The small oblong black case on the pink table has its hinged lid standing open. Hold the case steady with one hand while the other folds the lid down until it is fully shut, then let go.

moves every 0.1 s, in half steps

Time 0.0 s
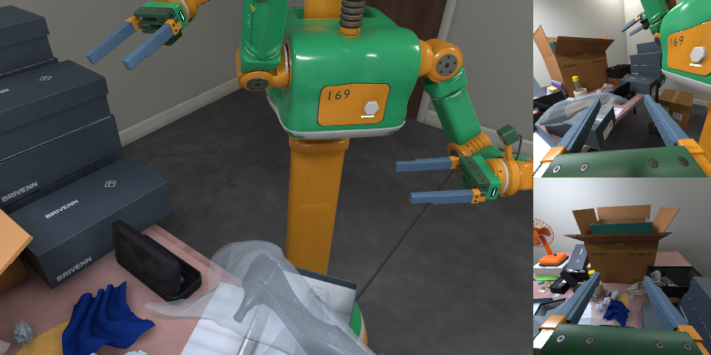C537 R438557406448528420419513557080e500526417 L559608395400507499499500600080e613621444

R501500502 L501500502500500500496
R500502500502500499500 L492502502
R499508498504498499490 L482504503499500498490
R498516494509498495500 L464510506499498496500
R497524490515496494490 L444518507501496496486
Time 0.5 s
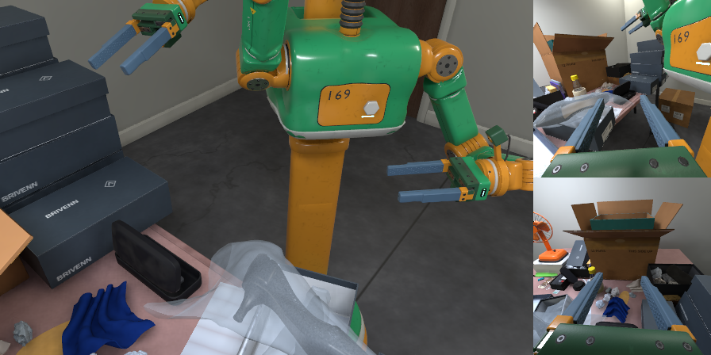C537 R438560405449534421419512557061e500527415 L554609396400509498498501600056e611622444

R498534484522494490500 L423522507503496495500
R498542478526492489488 L409526508502496493485
R497546476530492488500 L403530508500494492500
R498548478530492488489 L401530509500494492486e447518510
R500548479530492488500 L401530509502494491500e442516508
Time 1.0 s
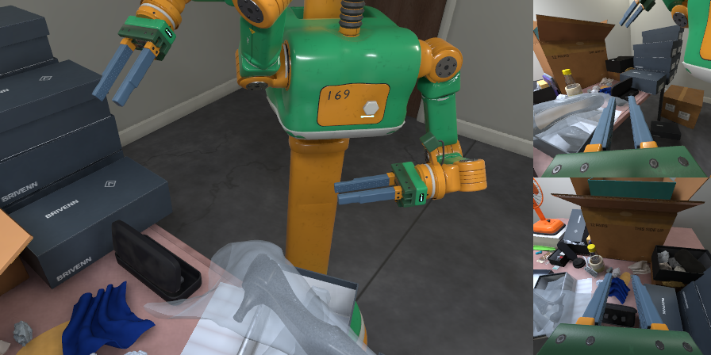C537 R438571398459558429416507554037e499532407 L528617397401515495495500600023e600626447

R500546479530492488489 L403530508502494491487
R500546479530492488500 L405528510502494491500
R500546479530492488489 L407528509502494491497
R502544479530490488500 L419526508500494492500
R502544479530490488493 L436520507500496494495
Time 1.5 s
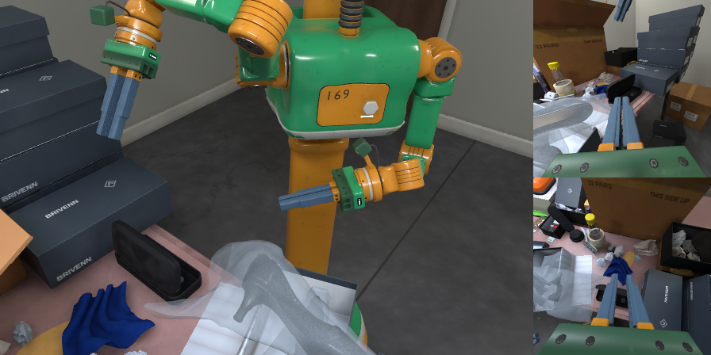C537 R437584391473580446412502548006e498541399 L504624399403523490490500600000e586628448

R501542481528492488500 L458514505
R501538481526494489494 L476508503499498498500
R502530485523494492500 L490506503499498498500
R502522491517494493500
R501514496509496495500
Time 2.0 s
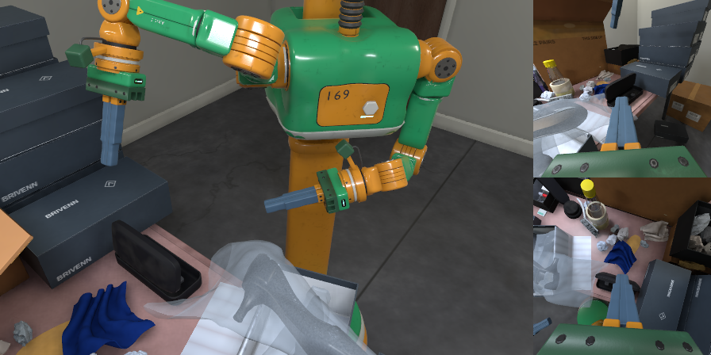C537 R437593387483592463410500543000e496547395 L499625400404524489489500599000e581628448

R501506498504498499500
R502502499502500499500
hold
hold
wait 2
R503498503
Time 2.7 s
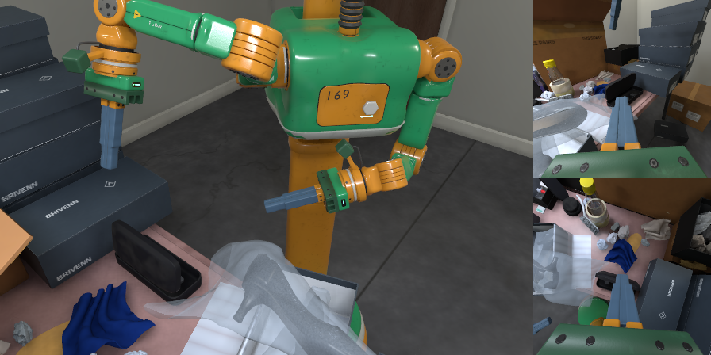C537 R437593386484592465410500543000e495548394 L499625400404524489489500599000e581628448

R504496505 L503498503
hold
hold
hold
R502502501
R502508501e500508500 L501508502e496508501
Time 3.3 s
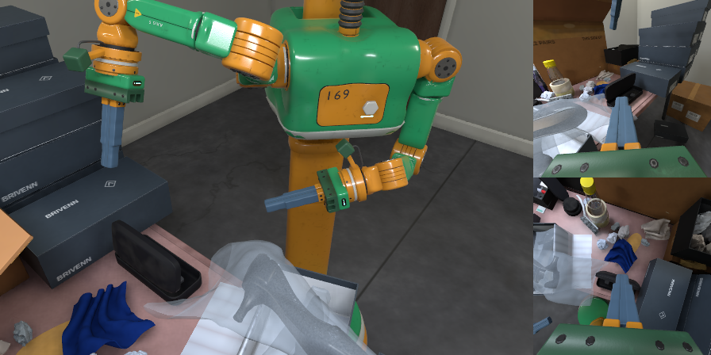C537 R437593387484592465410500543000e495548394 L499625400404524489489500599000e581628448

R503518503e500520500 L501520504e496520501
R501530504e500534500 L503532503e498534499
R501544502e500544500 L502544501e500542500
R502554501e499548498 L501554502e501544502
R502552501e501548498 L501552502e501542502
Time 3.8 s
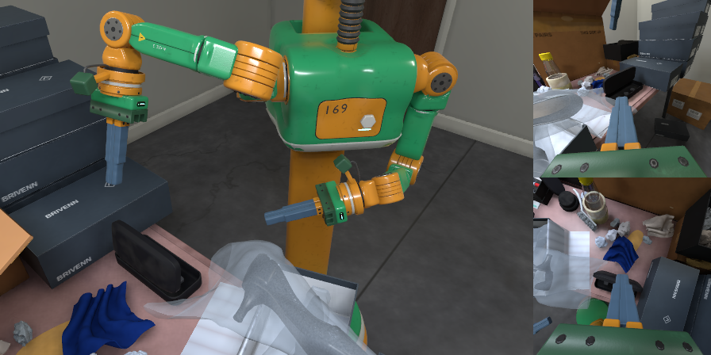C537 R437603387484592465410500543000e496557394 L499635400404524489489500599000e581637449

R502544501e499544498 L502544501e500542500
R501540504e500542500 L502542501e499542498
R501540504e498542501 L502542501e499542498
R502540501e500544500 L501542502e499542498
R502540501e500544500 L501540502e498542499
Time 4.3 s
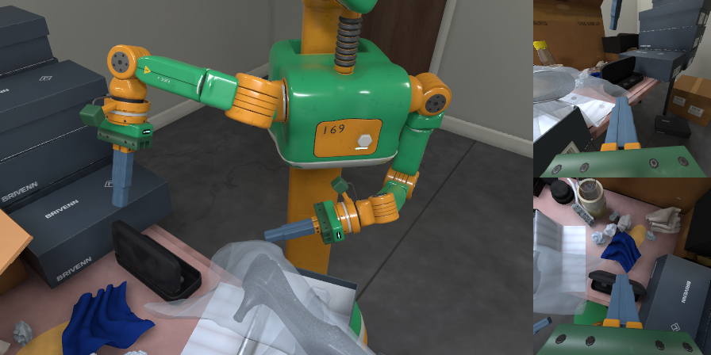C537 R437614387484592465410500543000e496569394 L499646400404524489489500599000e581648449

R502540501e500542500 L502540501e498542499
R501540502e498542501 L502540501e499542498
R501540502e498542501 L501540502e499542498
R501540504e500542500 L501542502e499542498
R503538503e500542500 L502540501e499542498
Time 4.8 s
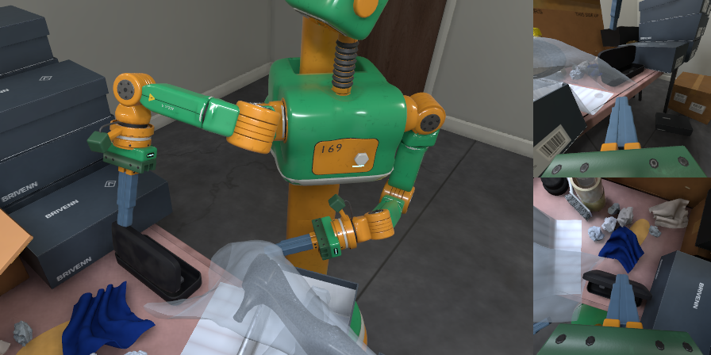C537 R437626387484592465410500543000e495580394 L499658400404524489489500599000e581659449

R502532501e501540502 L503534503e497542497
R502520501e499528502 L501520502e497532497
L501506502e497514497
hold
hold
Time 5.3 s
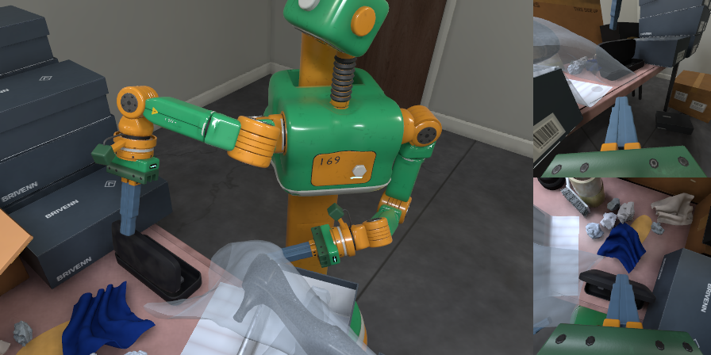C537 R437630387484592465410500543000e496585394 L499662400404524489489500599000e581666448

hold
hold
Le522500483
R501500502 L501500502e554498462
L501498502e569490448
Le569480442
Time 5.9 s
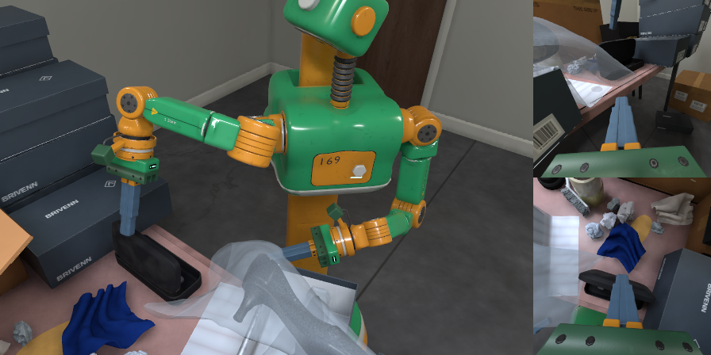C537 R437630387484592465410500543000e495586394 L499662400404525489489500599000e590665442

L501498502e562474439
Le554468440
Le546462440
L501498502501502502500e538456442
L499500502e525458449
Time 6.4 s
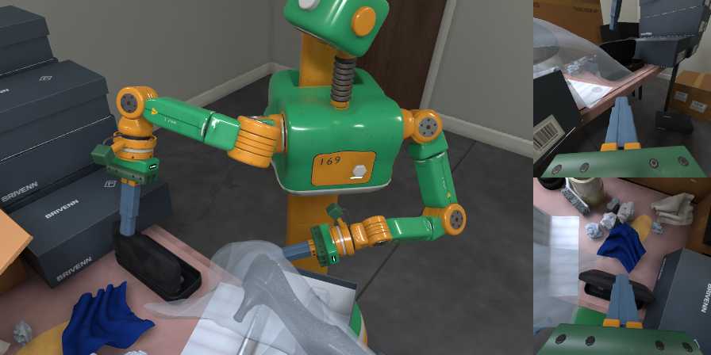C537 R437630387484592465410500543000e495585394 L499663400404524489489501599000e603656427

R501504502 L488502508502504499500e502478468
R500508500 L472504512502506499500e479498483
R500512500 L457508516500508500500e460504484
R500516500 L445510519500510500500
R499520498 L441508520500512500500
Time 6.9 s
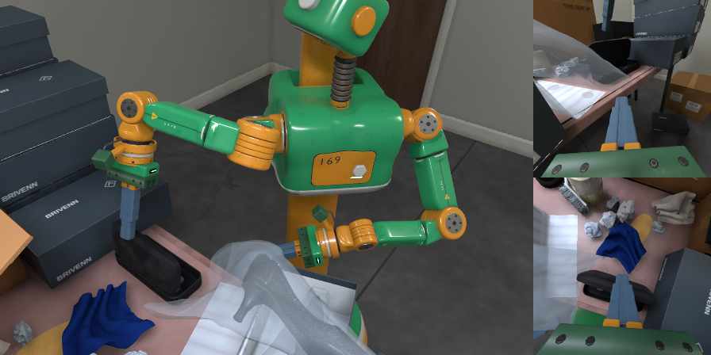C537 R437632386483592465410500543000e495587394 L492664402403524494494500600000e597654421

R499520498 L442508516500512500500
R499520498 L448504508500508500500
R500520500 L453500503
R499520498 L456498498
R499520498 L457498493500498500500
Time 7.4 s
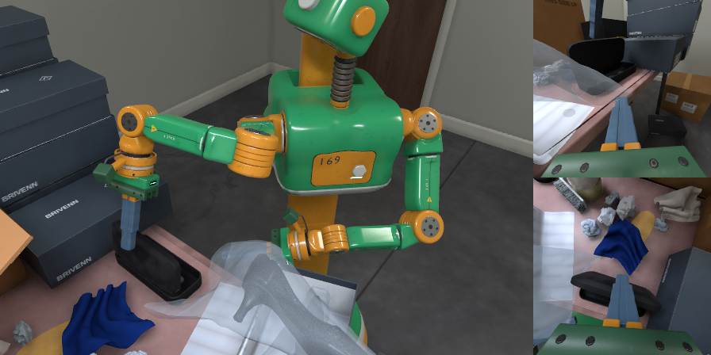C537 R436639385484592465410500543000e495590392 L476666404403525501501500600000e584653417

R499520498 L460496490501494502500
R498520499 L461496488501490502500
R500520500 L463498487500488500500
R500520500 L467498486500488500500
R500516500 L476496488e473492501
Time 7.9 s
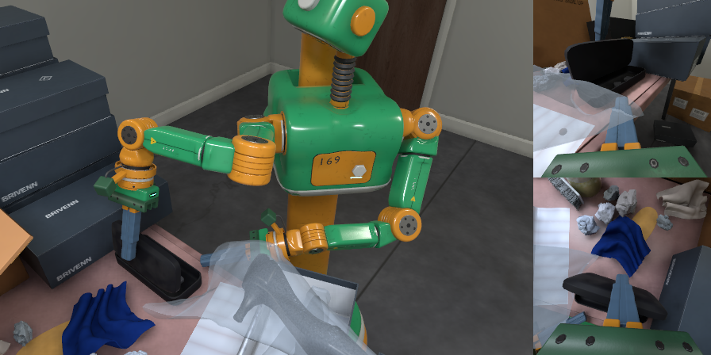C537 R436645384484592465410500543000e495592391 L466665401403524494494499600000e573653419

R499514498 L485498490e482484488
R500510500 L487498491e488482485
R500506500 L490500492e488482487
Le492488492
L500500500
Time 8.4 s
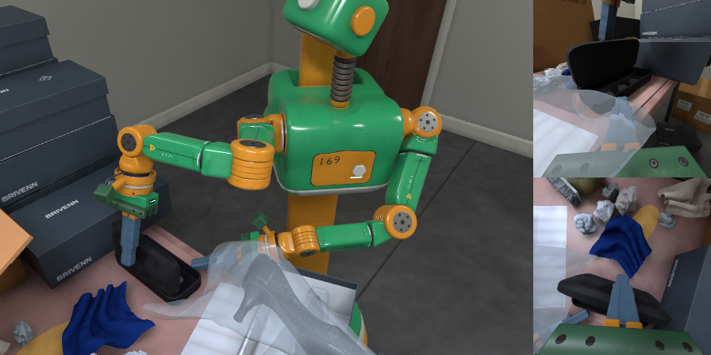C537 R435647384484592465410500543000e494594391 L462665398403524493492500600000e570649416

hold
hold
R512500513
R522500527502500499500
R528500534504500499500 L501498502
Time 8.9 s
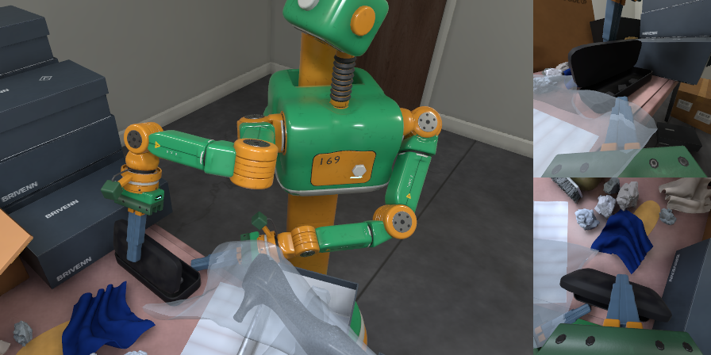C537 R438647387483592465410500543000e496593391 L462665398403524493492500600000e570649416

R530502535506498498500
R528508536505498496500
R527514532505500496500 L500498500e500492492
R523518529505500496500 Le500492492
R519520524
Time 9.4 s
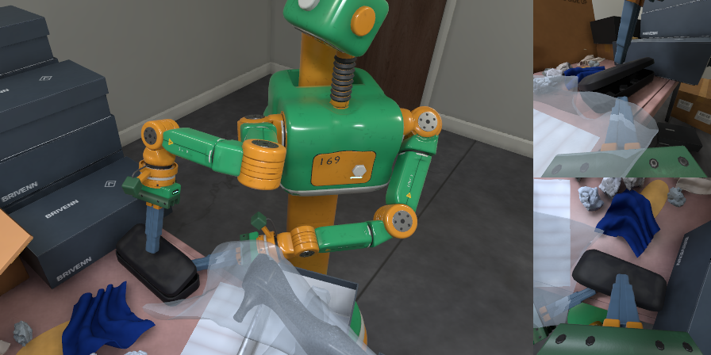C537 R444650395485594469409500542000e499594391 L462665397403524493492500600000e570648415

R513518517503500497500
R510516514
R509512510504500499500
R506508507
R505506505
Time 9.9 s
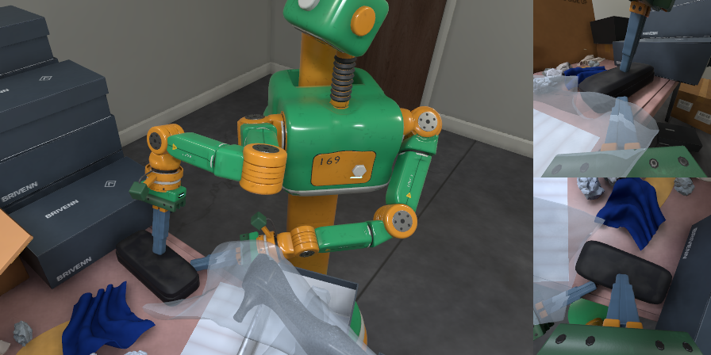C537 R446654397486595471409500542000e499596390 L462665397403524493492500600000e570648415

R504506505 L501500502
R504508505
R504510505
hold
hold
hold
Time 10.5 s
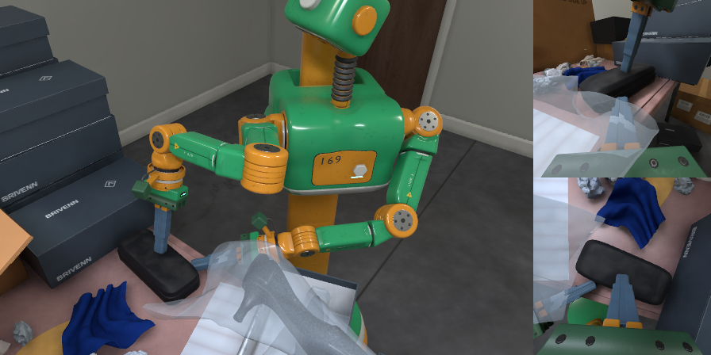C537 R447654398485594471409499542000e499596390 L462665398403524493492500600000e569647415

R502492501
R503472503499500498518 L502500501
R503448503 L516498504
R504432505494500502540 L536496509e531526516
R505422505491500505540 L554498516e545538527
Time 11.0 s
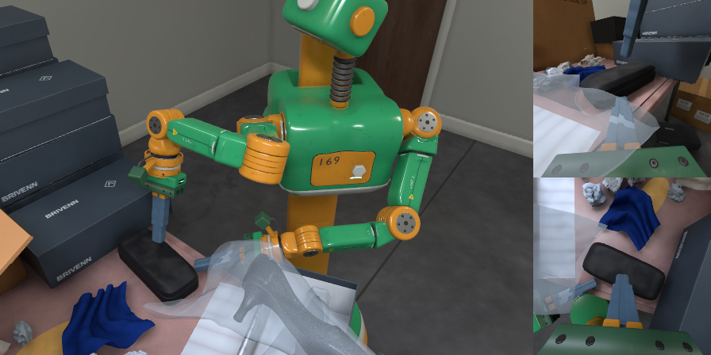C537 R447645398486594469409500542000e500590392 L465665398403524493492499600000e573650416

R504420505487500506540 L565498519498502501500e553538533
R503436503489500505540 L572498522e558536536
R501458502493500504540 L577498522e561532539
R501478502497500503523 L582498519e565524540
L586496518499500498531e573512532
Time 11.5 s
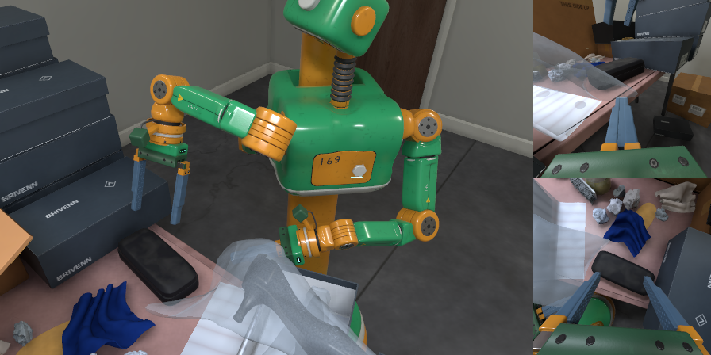C537 R447631399482591463409500542080e502583396 L484664403403524493492500600000e589659427

L585492516
L580488513500500500540
L575486510500498500536
L569486510498498501532
L554488508
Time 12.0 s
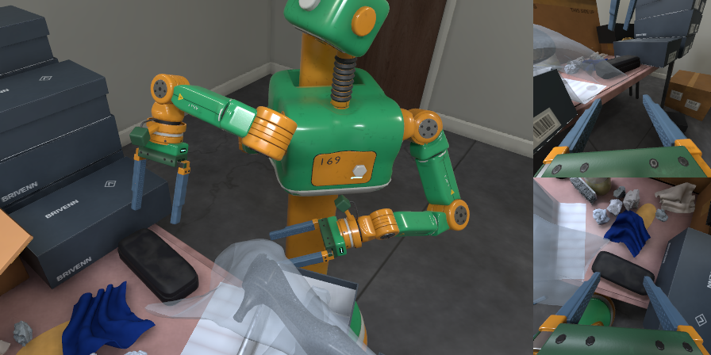C537 R447630399482591462409500542080e502583396 L505661405404525490490500599080e608657433

L535492505
L518496503
hold
hold
hold
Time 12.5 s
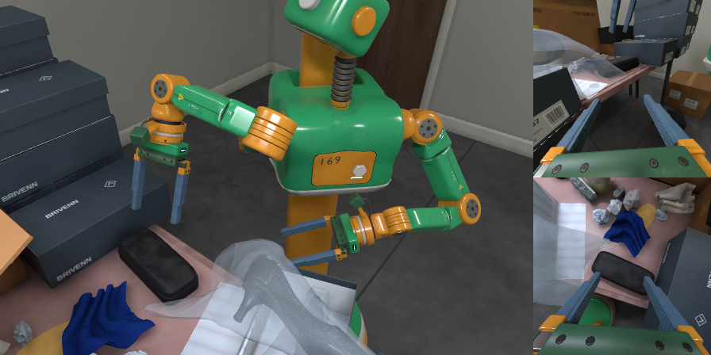C537 R447630399482591462409500542080e502583396 L510660406403524490490500600080e613655434

hold
hold
hold
hold
hold
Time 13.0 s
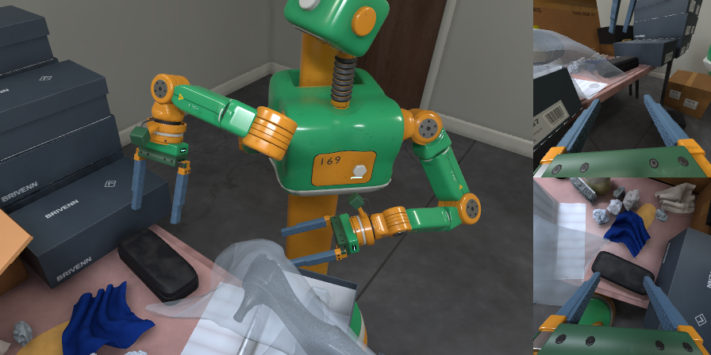C537 R447630399482591462409500542080e502583396 L510660406403524491490500600080e613655434

done
